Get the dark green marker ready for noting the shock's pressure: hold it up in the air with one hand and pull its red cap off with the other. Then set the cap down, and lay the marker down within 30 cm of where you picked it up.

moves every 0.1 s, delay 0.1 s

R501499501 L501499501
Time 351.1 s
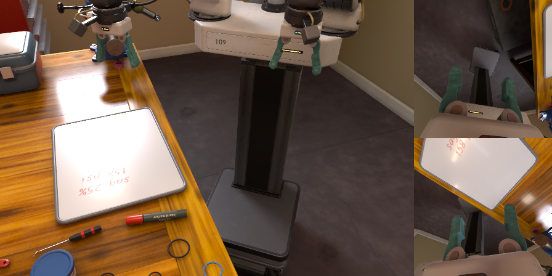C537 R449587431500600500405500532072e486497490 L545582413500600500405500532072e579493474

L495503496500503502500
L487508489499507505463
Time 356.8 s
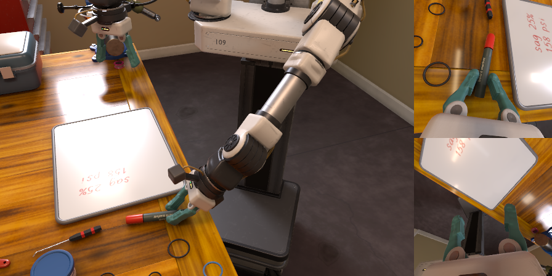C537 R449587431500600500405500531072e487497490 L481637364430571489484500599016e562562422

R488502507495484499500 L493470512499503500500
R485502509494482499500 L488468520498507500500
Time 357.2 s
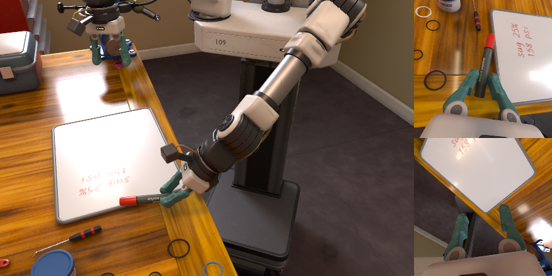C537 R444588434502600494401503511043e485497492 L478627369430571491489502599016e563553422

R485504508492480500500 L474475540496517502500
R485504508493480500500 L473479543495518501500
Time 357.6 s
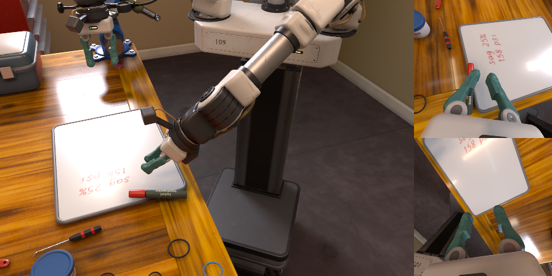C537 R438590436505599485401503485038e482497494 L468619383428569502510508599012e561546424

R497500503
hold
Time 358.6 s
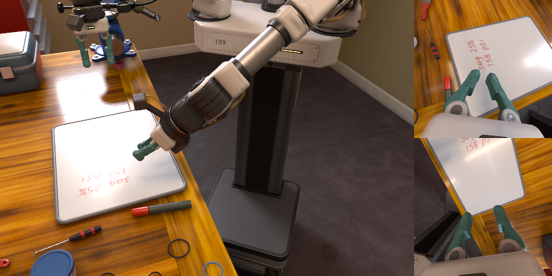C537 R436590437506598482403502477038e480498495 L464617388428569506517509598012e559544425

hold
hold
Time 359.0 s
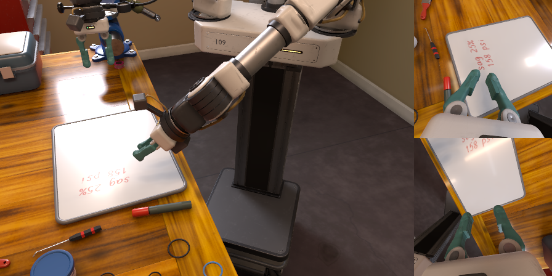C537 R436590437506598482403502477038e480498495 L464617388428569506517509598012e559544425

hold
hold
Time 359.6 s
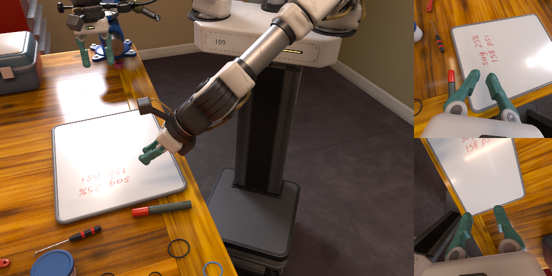C537 R436590437506598482403502477038e480498495 L468617386429571504513508599012e560543425

L541509469505483490500
L538511470504483491500
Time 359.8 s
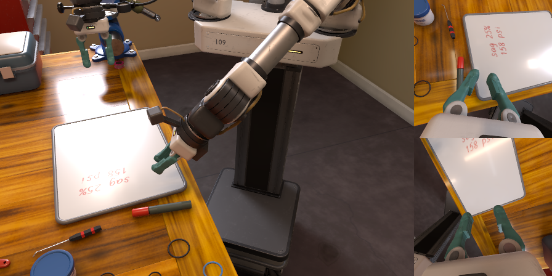C537 R436590437506598482403502477038e480498495 L475619381433574499503504600015e562541425

L529515476502485492500
L519517483501487494500
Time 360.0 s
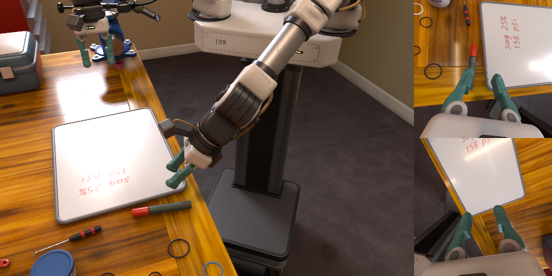C537 R436590437506598482403502477038e480498495 L483622373439579493489501599032e562540425

L510512491501492496500
L505505496
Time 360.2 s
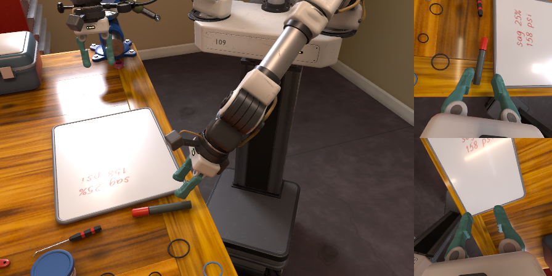C537 R436590437506598482403502477038e480498495 L486625370443581489482500598032e562540425

hold
hold
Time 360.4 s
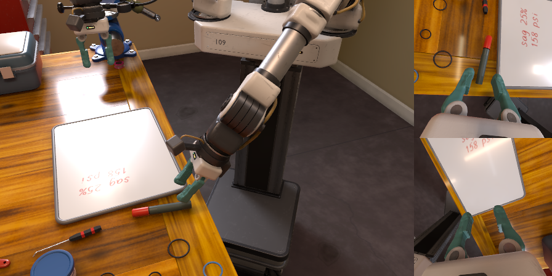C537 R436590437506598482403502477038e480498495 L487626370444582489480500598032e561541425

hold
L494506500
L489513498
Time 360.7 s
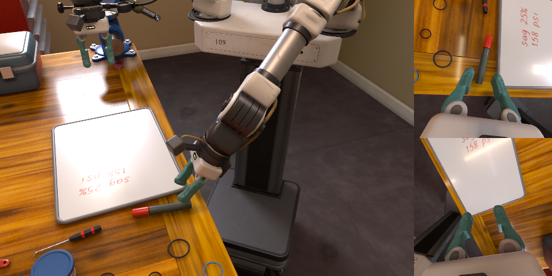C537 R436590437506598482403502477038e480498495 L487626370444582488480500598032e561541425

L490522498
L496525499
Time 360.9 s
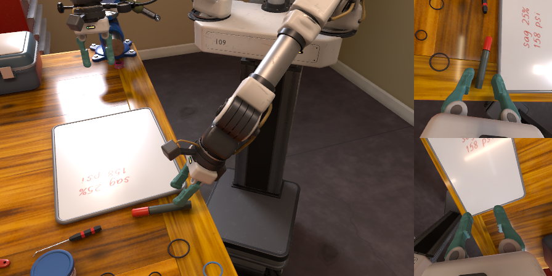C537 R436590437506598482403501477038e480498495 L484629369444582489480500598032e559544425

L500524501
L501518501
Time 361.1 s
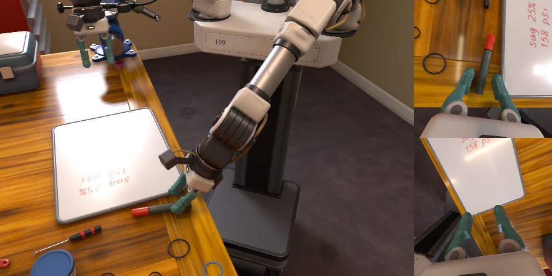C537 R436590437506598482403502477038e480498495 L483634369444582489480500598032e557549425

L501509501
L501503501
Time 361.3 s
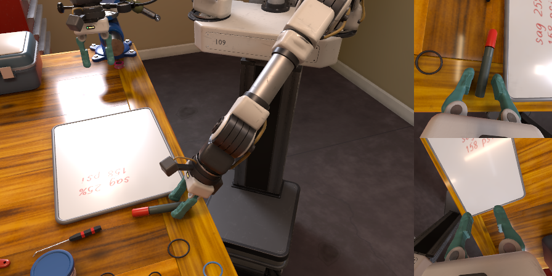C537 R436590437506598482403502477038e480498495 L483637369444582489480500598032e557552425

hold
L501501500500500500481
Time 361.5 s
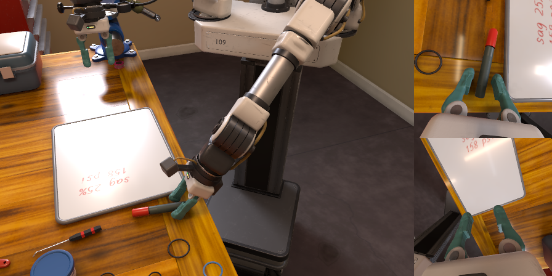C537 R436590437506598482403501477038e480498495 L483637369444582488480500598032e557553425

hold
hold
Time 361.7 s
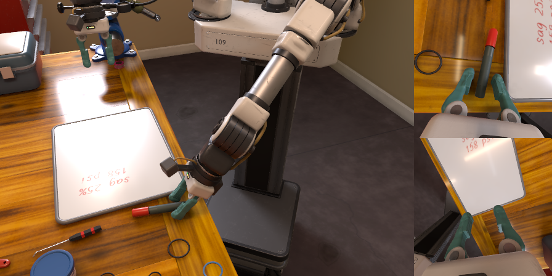C537 R436590437506598482403502477038e480498495 L483637369444582489480500598032e557553424

hold
hold
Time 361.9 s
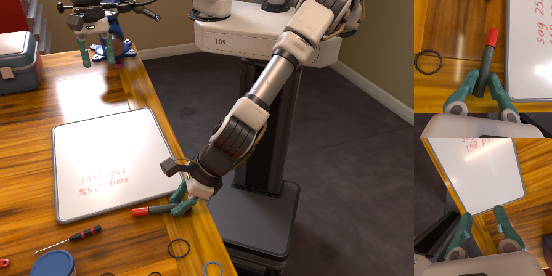C537 R436590437506598482403502477038e480498494 L483638369444582489480500598016e557553424

hold
L501500501500500500496
hold
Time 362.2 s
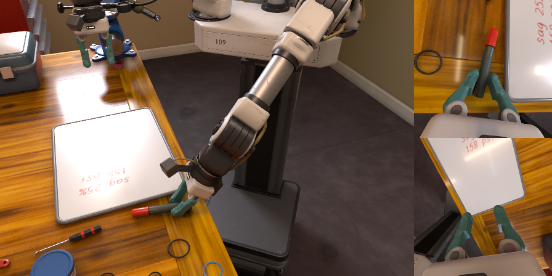C537 R436590437506598482403502477038e480498494 L483638369444582489480500598016e557553424

hold
R501501498499495500500 L500489503
R501503496499489499500 L498476507500501500500
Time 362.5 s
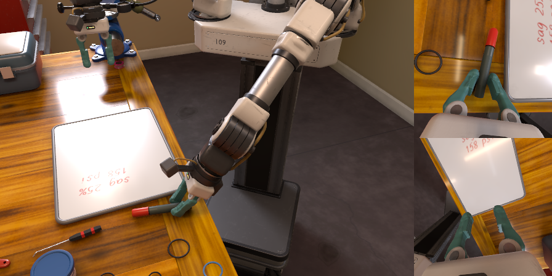C537 R436590437506598482403502477038e480498495 L483638369444582489480500598015e557553424

R501505494498483499500 L492463516499506500500
R501506493498480498500 L486459528499512500500
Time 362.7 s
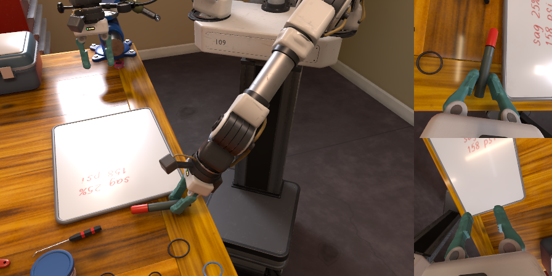C537 R436591436507598482404502471038e479498494 L483634369444582489480500598015e557550425

R502507492497479498500 L480461540499517501500
R502508492496479498500 L476466548499519501500
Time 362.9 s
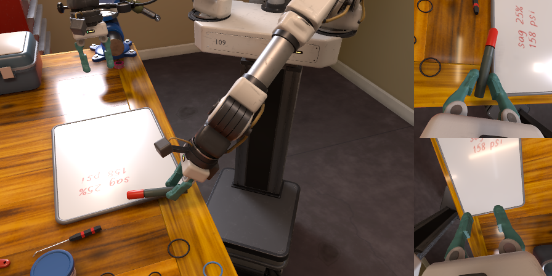C537 R436592435510598482409502459038e477499493 L481627374443582491487501599015e557543426

R502508492496478499500 L473472554499521500500
R502508492495478499500 L471477557499521500500
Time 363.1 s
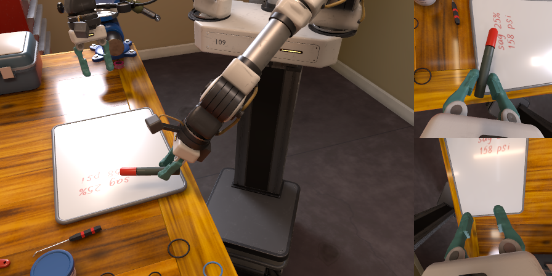C537 R436593433514597482413503450038e475501492 L477622380443582496495502600015e557538428

R502508493495478499500 L471481558499522500500
R502508493495479499500 L472485556499520501500
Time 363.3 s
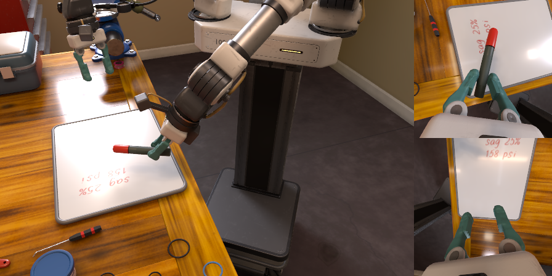C537 R437595431518597482424502435038e472503491 L471616392443582504511503599015e555534430

R503509494495479499500 L475487551499518501500
R504509495494480499500 L479490545499516500500
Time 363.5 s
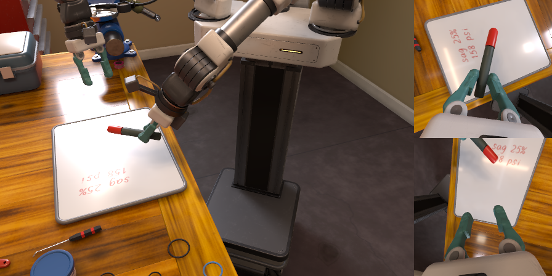C537 R437597430521596481431501427038e469504490 L466614400443582510522504598015e553532433

R504508497494482499500 L483492536499513500500
R504506498495485499500 L487494529499510500500
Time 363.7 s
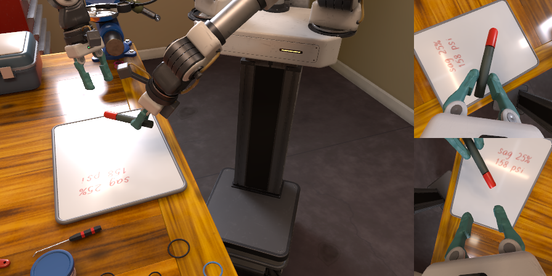C537 R437599429525595481444498417038e467506489 L460612411445582516535505594015e551532434

R503504499497491499500 L493497518500506501500
L498498508
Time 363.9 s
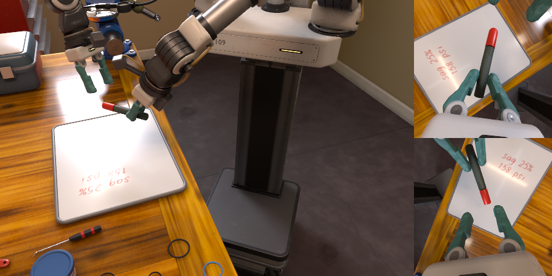C537 R438601428528594481454496412038e465507489 L457611417446582520541505591015e549532436

hold
L502499500500500500500
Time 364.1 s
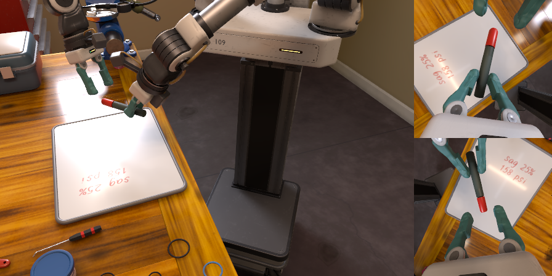C537 R438601428529594481457495410038e464508489 L456611419446582521544505590015e548532436

hold
hold
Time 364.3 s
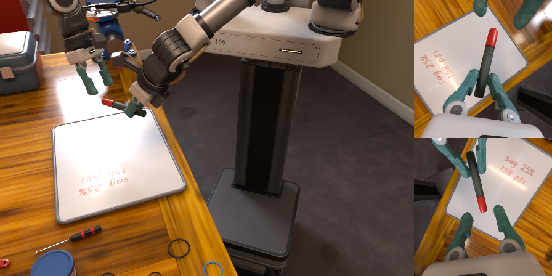C537 R438601428529594481456495410038e464508489 L456610418446582521544505590015e548532436

R501498501
R502498501
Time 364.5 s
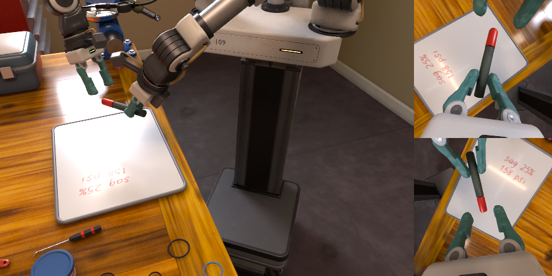C537 R438601428529594481456495410038e464508489 L456611419447582521544505590015e548532436

hold
R502498502
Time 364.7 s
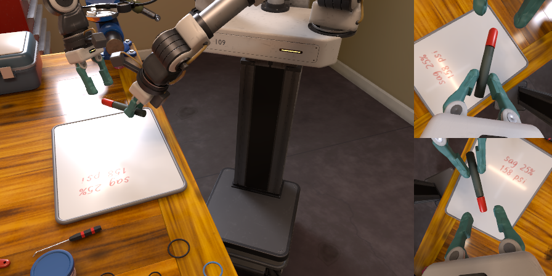C537 R438601428529594481456495410038e464508489 L456611419447582521544505590015e548532436

hold
hold
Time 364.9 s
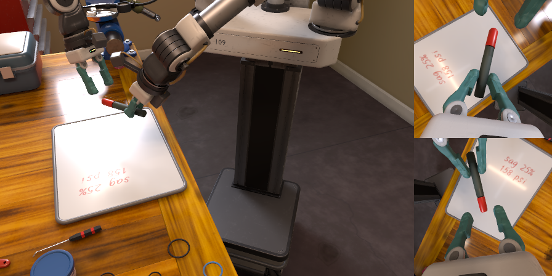C537 R438601428529594481456495410038e464508489 L456611419447582521544505590015e548532436

R502499501
R503503500
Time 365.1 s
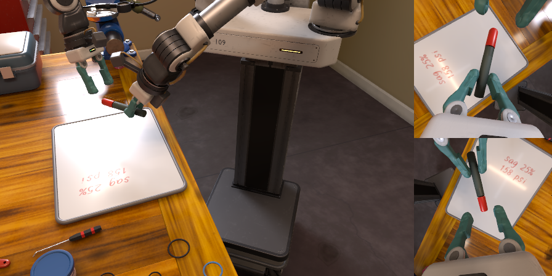C537 R438601428529594481456495410038e465508489 L456611419447582521544505590015e548532436

R506510498
R508517497500501501500
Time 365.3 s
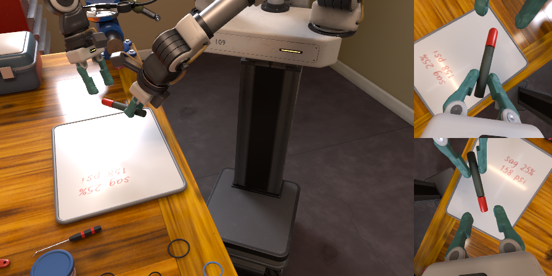C537 R438602428529594481456495410038e465508489 L456611419447582521544505590015e548532436

R509519497
R508518498
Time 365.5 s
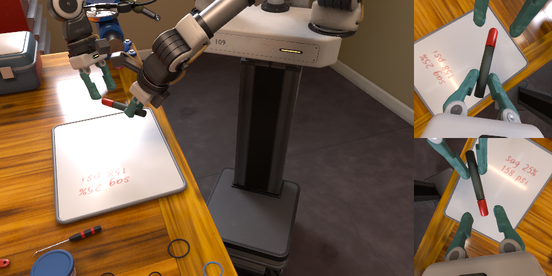C537 R439604428529594481456495410038e464509488 L456611419447582521544505590015e548532436

R506514498
R504509499
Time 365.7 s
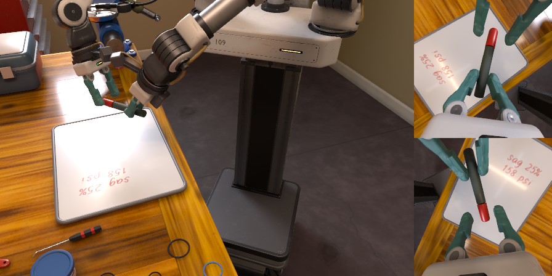C537 R441609427528594481456495411038e463510487 L456611418447582521544505590015e548532436

hold
hold
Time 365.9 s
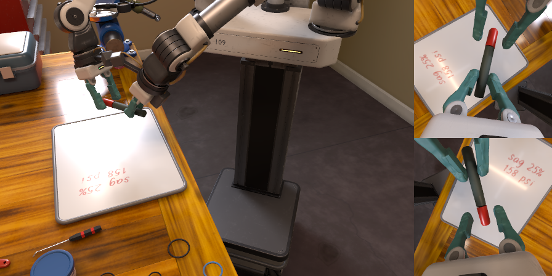C537 R441611427528594480456495411038e462511486 L456611419447582521544505590015e548532436

hold
R502499501500500500462 L501498501500500500490
hold
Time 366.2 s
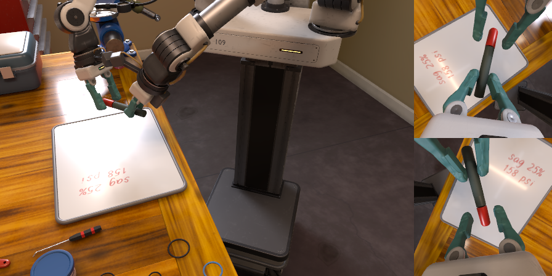C537 R441611427528594480456495411038e462511486 L456611419447582521544505590015e548532436

hold
L502499500
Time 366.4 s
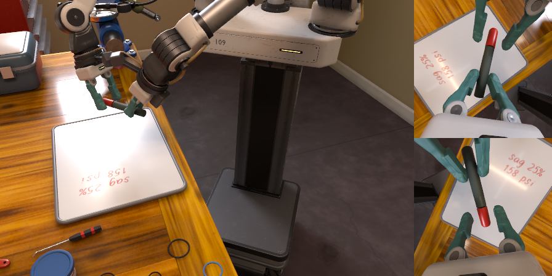C537 R441611427528594480456495411038e462511486 L456610419447582521544505590015e548532436

hold
hold
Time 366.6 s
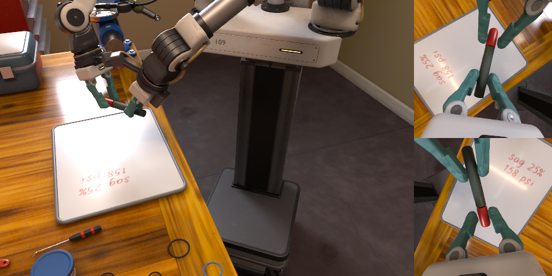C537 R441611427528594480456495411016e462511486 L456610419447582522544505590015e548532436

R501498501
hold
hold
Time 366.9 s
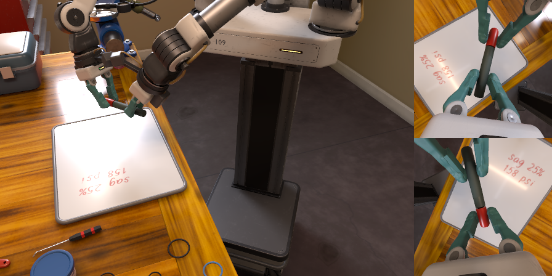C537 R441611426528594480455495411016e462511486 L456610419447582521544505590015e548532436

hold
R499499502
R496499504
R493499506
